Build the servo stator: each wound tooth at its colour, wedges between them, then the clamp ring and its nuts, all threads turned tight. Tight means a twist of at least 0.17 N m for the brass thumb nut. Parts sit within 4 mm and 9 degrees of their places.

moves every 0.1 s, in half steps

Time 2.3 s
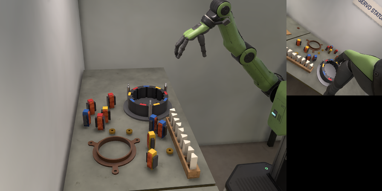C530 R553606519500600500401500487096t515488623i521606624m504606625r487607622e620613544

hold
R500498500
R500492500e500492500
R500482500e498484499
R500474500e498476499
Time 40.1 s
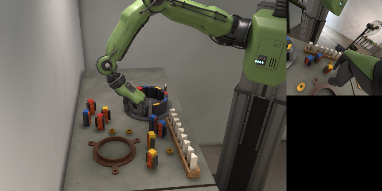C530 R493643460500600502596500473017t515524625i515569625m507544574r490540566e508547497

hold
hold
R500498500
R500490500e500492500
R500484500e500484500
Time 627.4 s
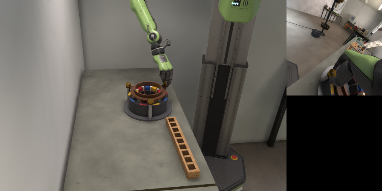C530 R530652546502600500541500409016t515526624i515570625m506545569r490542562e491550608

Rt492498500i507500500
Rt487503500i513496500
Rt485507500i514493500
Rt490509500i509492500
Rt500512500i501489499
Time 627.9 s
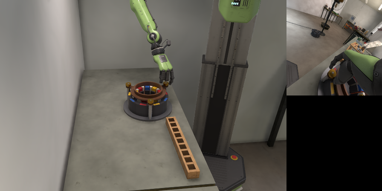C530 R530652546502600500541500409007t498532624i531563625m506545569r490542562e491550608

Rt510516498i494485496
Rt514517497i491482494
Rt515510498i493486495
Ri493486495
Rt515510497i493486494
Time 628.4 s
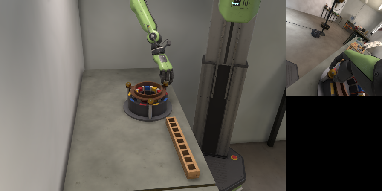C530 R530652546502600500541500409003t503535624i529561626m506545569r490542562e491550608

Rt514512496i492485494
Rt513514495i492485493
Rt513515494
Rt512517494i495483493
Ri497482494
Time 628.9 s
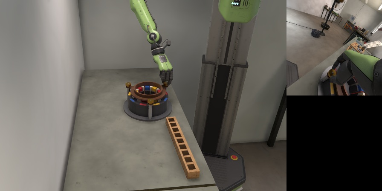C530 R530652546502600500541500409010t513530625i519566626m506545569r490542562e491550608

Rt508518494i498481494
Rt500498500i497501500
Rt499495500i499503500
Rt498495500i501504500
Rt494497499i505502499
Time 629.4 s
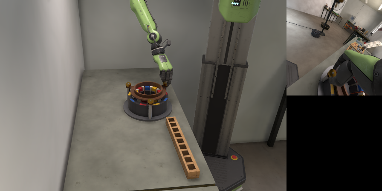C530 R530652546502600500541500409016t515526625i516570626m506545569r490542562e491550608

Rt488501500i511498500
Rt484506500i514494500
Rt486508500i512492500
Rt496510499i504491499
Rt507514498i496487497
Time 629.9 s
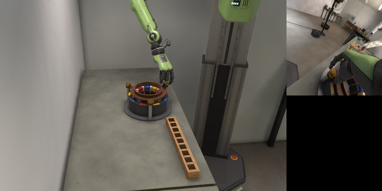C530 R530652546502600500541500409004t498534624i531562625m506545569r490542562e491550608

Rt514517497i492483495
Rt515510499i492486496
hold
Rt515510498i493486495
Rt514512497i494485494
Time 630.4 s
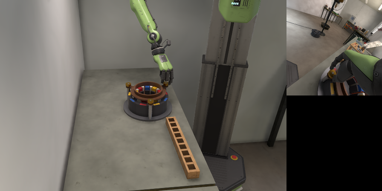C530 R531652546502600500541500409005t505534625i527563626m506545569r490542562e491550608

Rt514513495i494485493
Rt513515494i493484493
Rt513516494
Rt512517494i495482494
hold
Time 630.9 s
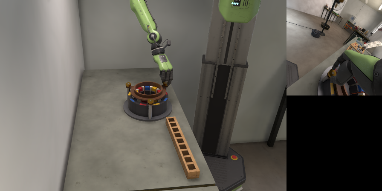C530 R531652546502600500541500409010t511531624i519566626m506545569r490542562e491550608

Rt504499500i496500500
Rt503496500i498503500
Rt502495499i498504499
Rt498496499i502502499
Rt491499500i508500500
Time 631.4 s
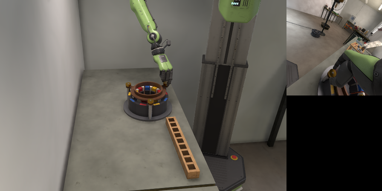C530 R530652546502600500541500409017t513525624i516570625m506545569r490542562e491550608

Rt486504500i514496500
Rt486508500i514493500
Rt492509500i508491499
Rt502512500i499488498
Rt511516499i493484496
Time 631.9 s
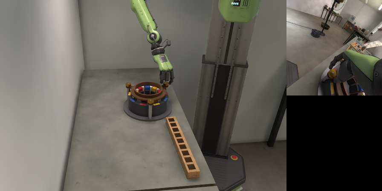C530 R531652546502600500541500409002t500536624i530561625m506545569r490542562e491550608

Rt514517497i491482494
Rt515510498i493486495
Ri493486495
Rt515511497i493486494
Rt514512496i492485494
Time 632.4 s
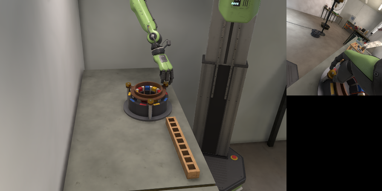C530 R531652546502600500541500409004t503535624i527562626m506545569r490542562e491550608

Rt515513495i492485493
Rt516514495
Rt516515495i495484494
Ri496483494
Rt515516495
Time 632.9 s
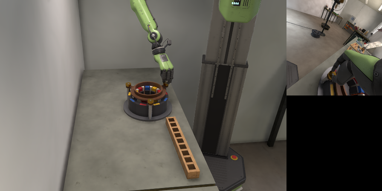C530 R531651546502600500541499409002t508535623i518560624m506545569r490542562e491549607

Rt507508498i498492498
Rt506497500i498503500
Rt506490501i498511501
hold
hold
